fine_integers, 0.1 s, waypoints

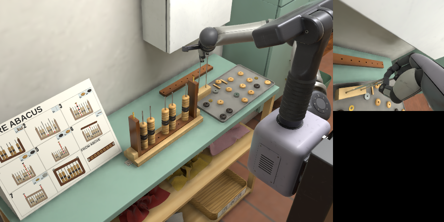R 575 -250 205, 6 -6 -100, 71 -70 8, 0, tips 15 32 91, 16 44 92, 6 37 57, -8 34 51. Base. Camera -266 753 1086, 54 -52 -66, -69 -72 0
57542,-25002,20509,28296,11784,467,0,1451,3240,9082,1604,4384,9242,553,3688,5718,-828,3381,5126,0,0,0

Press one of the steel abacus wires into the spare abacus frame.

57542,-25002,23009,28342,11822,414,0,1553,4257,8452,1785,3315,8506,550,3685,5607,-828,3379,4992,1,2,3
